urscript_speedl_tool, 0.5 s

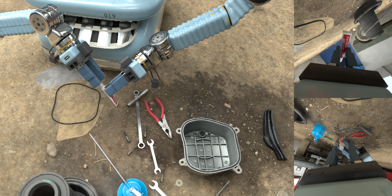R -153 672 507, 60 65 -46, 21 43 88, 34. L -121 701 486, -76 27 -59, 29 -67 -68, 20. Camera 844, 0 84 55, 100 0 0

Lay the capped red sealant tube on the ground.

speedl(in_tool([0.000, 0.001, -0.115, 0.00, 0.00, 0.00]), a=5) # right
rq_move(162) # right
speedl(in_tool([0.023, -0.002, 0.021, 0.18, 0.26, -0.12]), a=5) # left
rq_move(206) # left
